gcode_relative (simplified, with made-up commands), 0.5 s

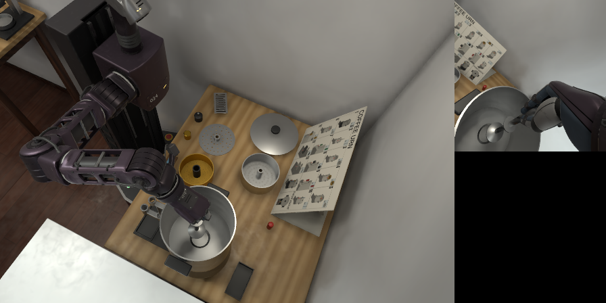R 504 -322 407, 0 0 -100, 100 10 0, 3, tips 13 29 104, 20 42 106, 5 48 105, -8 35 48, -18 35 44. Base. Camera 653 -500 1152, -20 42 -88, 85 52 5

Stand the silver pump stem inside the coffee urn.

G91 G1 X-0.2 Y-0.5 Z-67.7 A0.0 B0.0 C0.0 S0.0
